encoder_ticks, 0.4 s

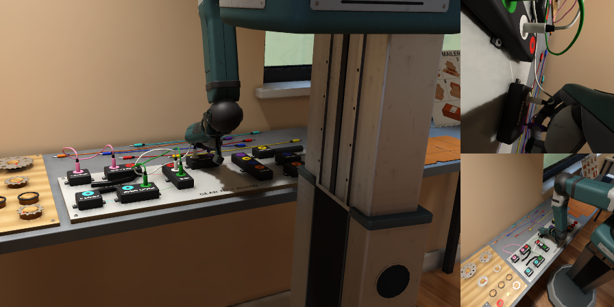R joints 87 90 106 -78 -62, 60 -471 55, -50 -60 -62, 74 -67 5, 0, tips 17 37 106, 19 56 108, 6 45 64. Torso joints 897. Base. Camera 347 693 426, -27 -91 -31, -96 28 2
3040,3073,3253,1161,1341,0,17,37,106,19,56,108,6,45,64,897,0,0,2048

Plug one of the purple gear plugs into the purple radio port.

3043,3061,3254,1192,1363,0,19,49,99,21,42,100,6,45,64,897,0,0,2048
